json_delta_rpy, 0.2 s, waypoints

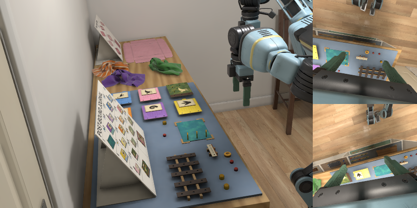R 362 -236 306, 0 0 -100, 0 100 0, 110. L 481 55 238, 0 0 -100, 0 100 0, 110. Base. Camera 804 1115 763, -2 -90 -44, -99 7 -9

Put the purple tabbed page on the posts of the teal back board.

{"right": {"position": {"x": 0.0, "y": -0.5, "z": -0.1}, "rotation": {"roll": 0.1, "pitch": 0.0, "yaw": 0.0}}, "left": {"position": {"x": 0.0, "y": -0.4, "z": 0.0}, "rotation": {"roll": 0.1, "pitch": 0.0, "yaw": 0.0}}, "base": {"forward": 13.6, "left": -28.0, "turn_left": 1.9}}
